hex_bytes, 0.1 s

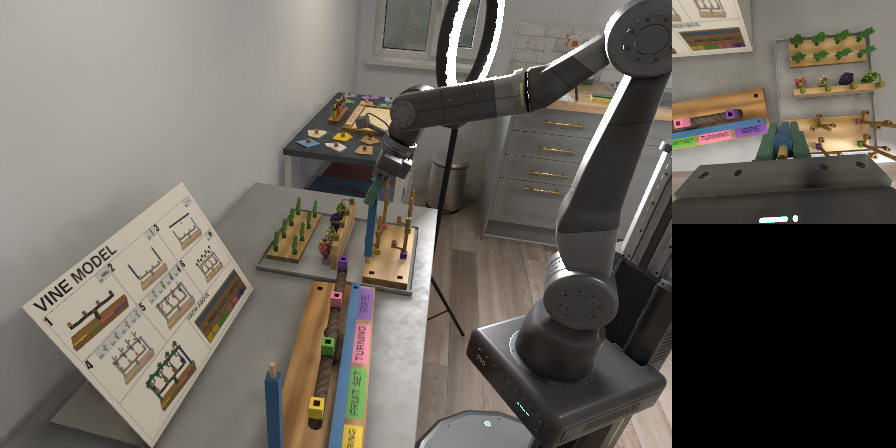R 96 449 883, -33 94 7, 21 0 98, 17. Base. Camera 692, 2 51 86, 100 -4 0

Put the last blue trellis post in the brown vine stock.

8F972684481180C7C4FFF800800800
